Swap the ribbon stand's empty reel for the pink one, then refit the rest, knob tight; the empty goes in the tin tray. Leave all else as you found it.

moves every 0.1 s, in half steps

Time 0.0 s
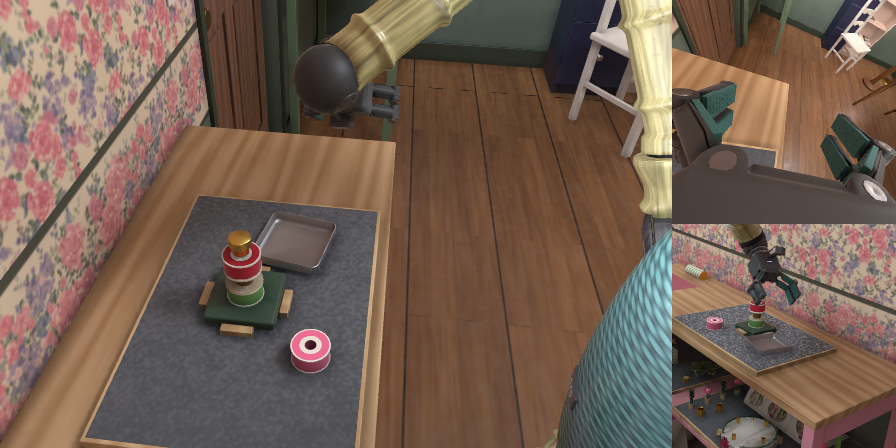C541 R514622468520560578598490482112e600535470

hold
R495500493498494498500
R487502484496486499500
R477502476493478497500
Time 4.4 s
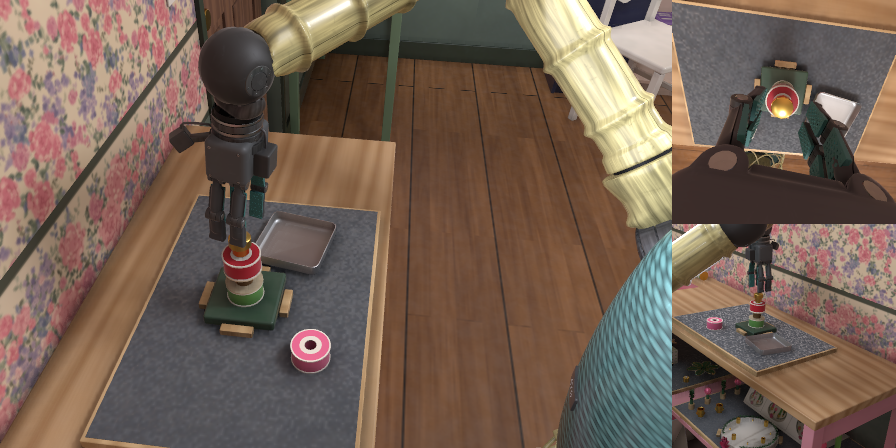C541 R472633406494600501529501596054e568563484

R498510498495544483500e482498477
R498506498499580492500e503472469
R502500498500604498500
R500500500500610500500
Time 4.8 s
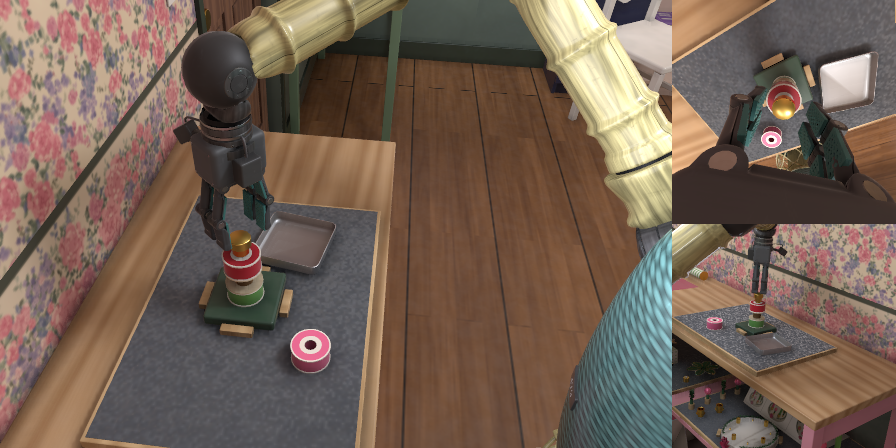C541 R472635406500600500572500569054e567558478

R500502500500610500500e521452456
R500500500500610500500
R500500500500610500500
R502500498500610498500e520454440
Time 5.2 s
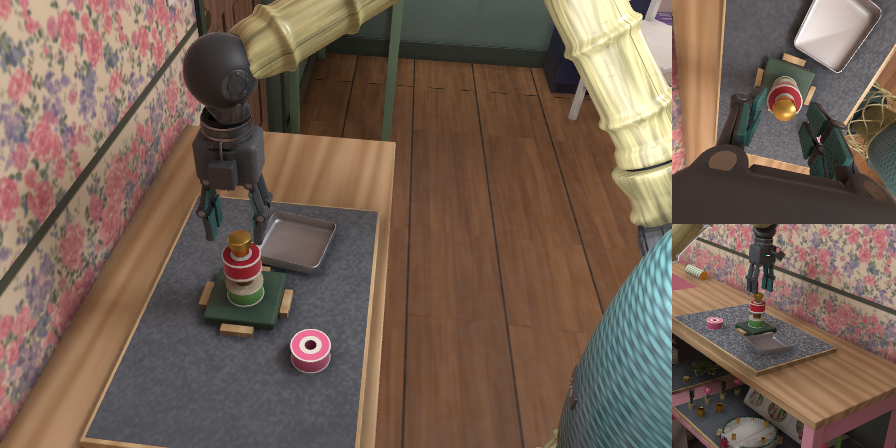C541 R472635406500600500598500482054e572547467

R502510498500590498500
R498526500502562500500
R498532502502534500500
R502530500500512500500
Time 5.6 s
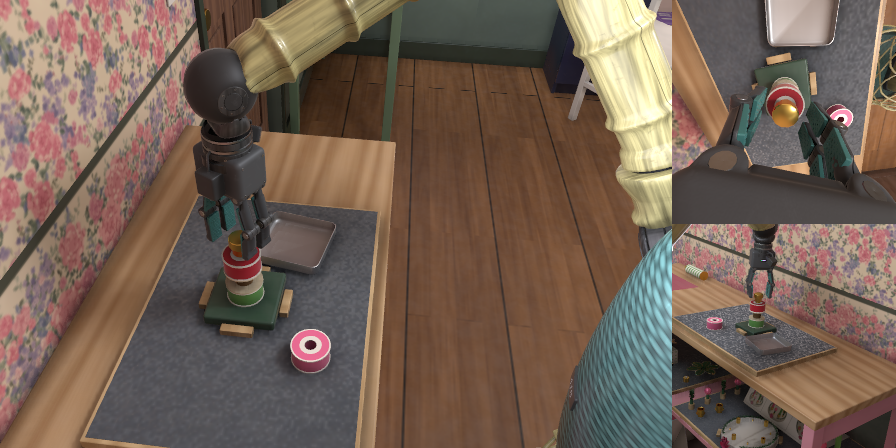C541 R472640406500600500583500444054e573542458

R502520500
hold
hold
R500500498500500500467
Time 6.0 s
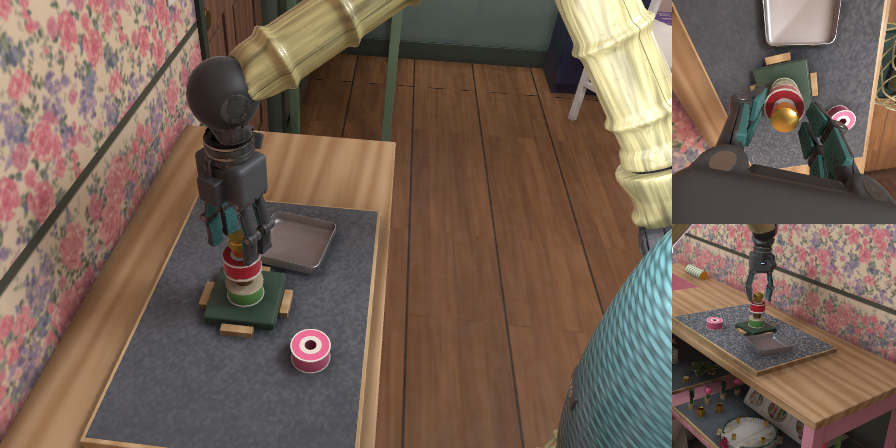C541 R472642406500600500583500444054e572542458

hold
hold
hold
hold
hold
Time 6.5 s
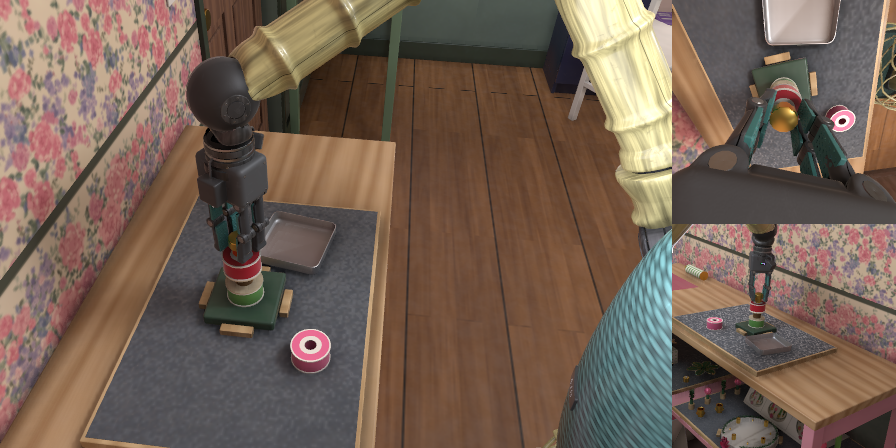C541 R472642406500600500583500444031e572543458

R498500500500460500500
R498500500500418500500e483538556
R500500500500402500500
R498500500498400502500
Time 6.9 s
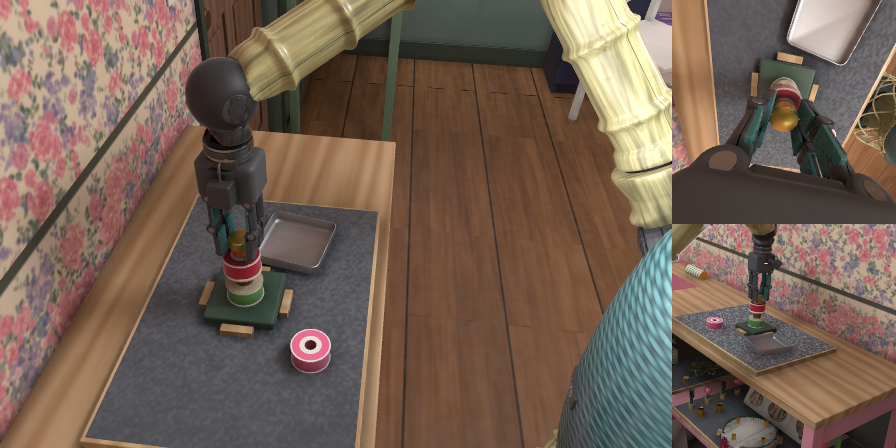C541 R472642406500600500599500488031e570548466

R498500500498400502500e482550558
R498500500500402502500
R498500500500402502500
R498500500498402502500e482550546
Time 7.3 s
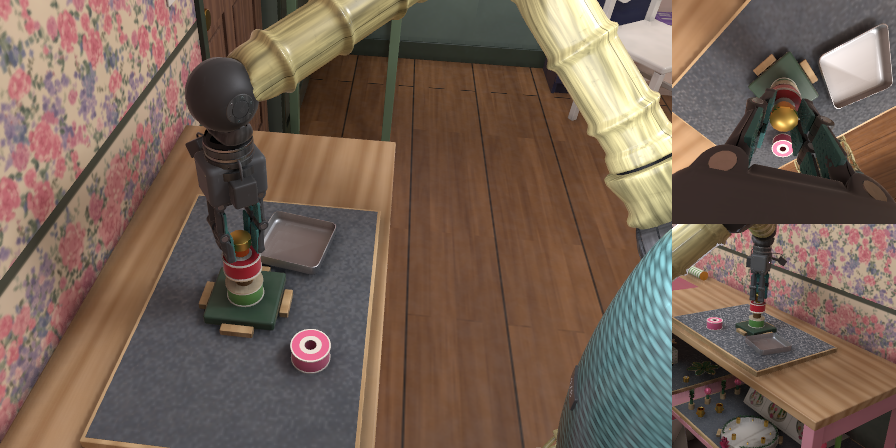C541 R472642406500600501586499551031e566558476

R498500500498402500500
R498500500498402500500
R498500500498402502500e484546533
R498500500498402502500
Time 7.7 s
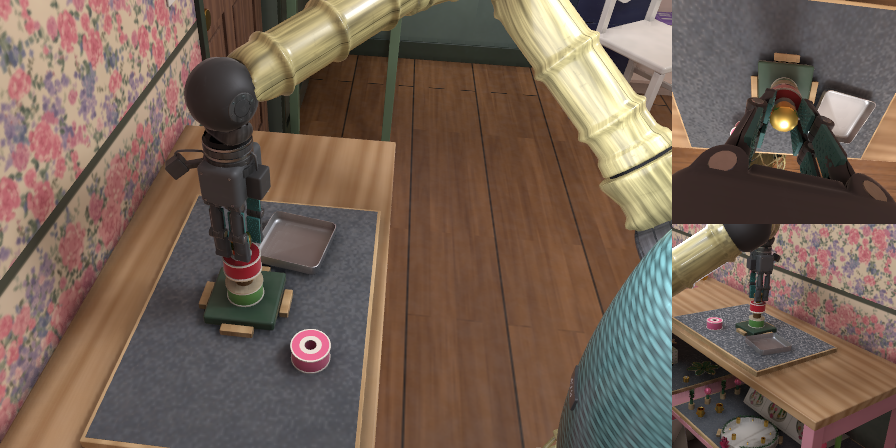C541 R472642406500600501520499598031e562568484

R498500500498402502500e485546529
R498500500498408502500
R498500500498442500500
R498500500500480500500
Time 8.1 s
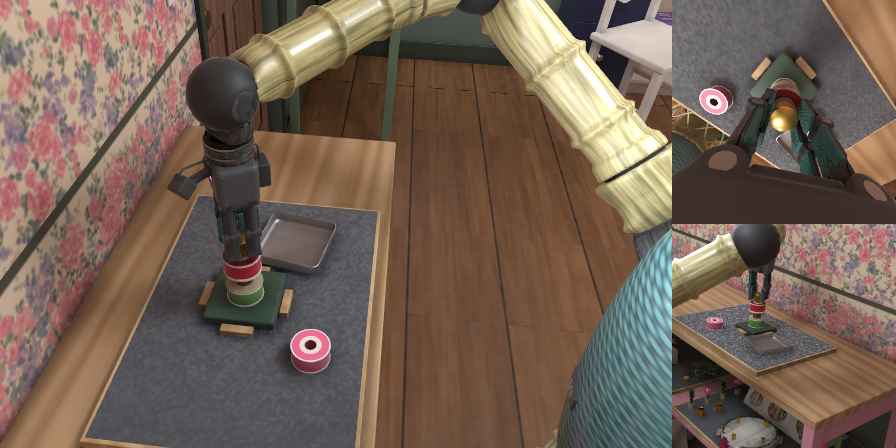C541 R472642406500600500460500592031e560575488

hold
hold
R500500500
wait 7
R498500500500500500525
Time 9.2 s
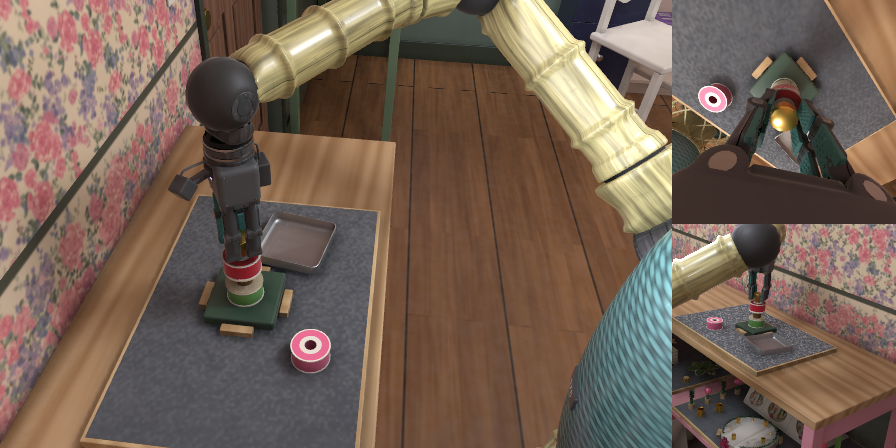C541 R472642406500600500459500591031e560575488

R498500500500508500500
R498500500500544500500
R502498498500584500500
R502498498500602500500e516460477
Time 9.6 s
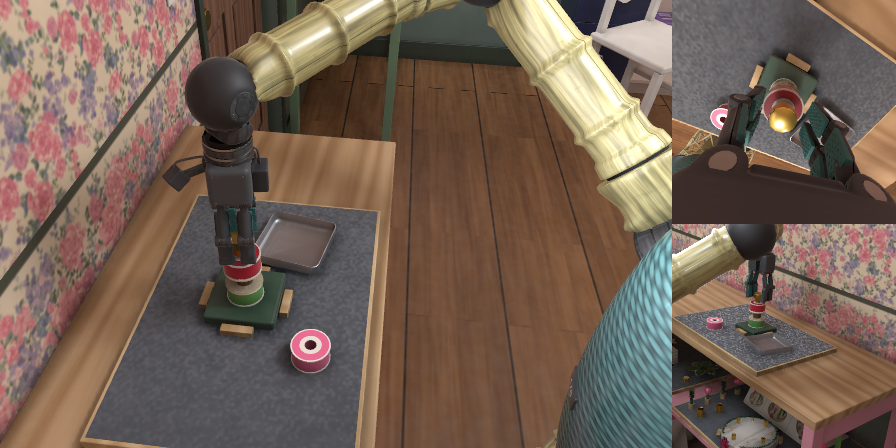C541 R472642406500600500501500600056e561570486

R502498500500604500500
R500500502500604500500
R502498500500606500500e518456466
R502498498500606500500
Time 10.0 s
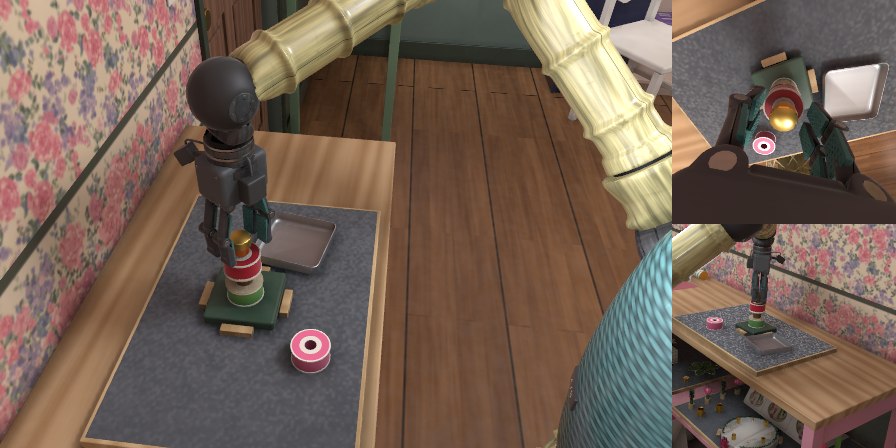C541 R472642406500600500572500569056e565561479

R498500500498604498500
R500498498500604498500
R500498498500604500500e518452450
R502498498500604500500
